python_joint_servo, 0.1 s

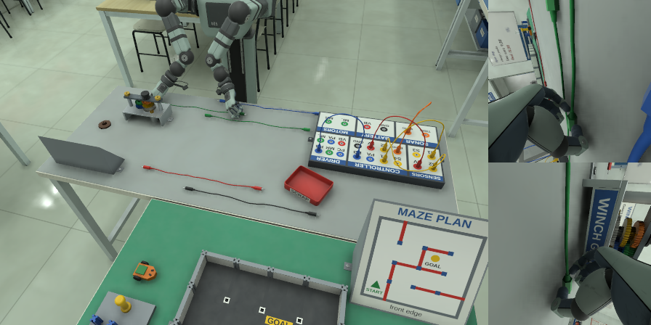R joints 113 -6 26 91 65 15 -9, 564 -229 1, -2 -69 -72, 100 -3 1, 14, tips 14 21 90, 14 58 91, 6 36 62, -8 34 55. L joints 112 -6 28 87 65 16 -14, 578 214 2, 1 70 -72, -100 2 0, 14, tips 14 -20 90, 14 -58 91, 5 -36 62, -9 -34 56. Torso joints 645. Base. Camera 1687 574 925, -65 -21 -73, -26 96 -5
right.servo_j([1.969, -0.111, 0.452, 1.583, 1.131, 0.268, -0.158])
right.gripper.move(0.014)
right.move_thumb(0.014, 0.021, 0.090)
right.move_index(0.014, 0.058, 0.091)
right.move_middle(0.006, 0.036, 0.062)
right.move_ring(-0.008, 0.034, 0.055)
left.servo_j([1.946, -0.112, 0.488, 1.520, 1.130, 0.284, -0.244])
left.gripper.move(0.014)
left.move_thumb(0.014, -0.020, 0.090)
left.move_index(0.014, -0.058, 0.091)
left.move_middle(0.005, -0.036, 0.062)
left.move_ring(-0.009, -0.034, 0.056)
torso.move(0.645)
base.move(0.000, 0.000, 0.000)

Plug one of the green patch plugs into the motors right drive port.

right.servo_j([1.967, -0.110, 0.450, 1.579, 1.128, 0.267, -0.162])
right.gripper.move(0.011)
right.move_thumb(0.015, 0.024, 0.091)
right.move_index(0.014, 0.056, 0.092)
right.move_middle(0.006, 0.036, 0.063)
left.servo_j([1.944, -0.112, 0.487, 1.517, 1.127, 0.282, -0.248])
left.gripper.move(0.012)
left.move_thumb(0.014, -0.023, 0.090)
left.move_index(0.015, -0.055, 0.091)
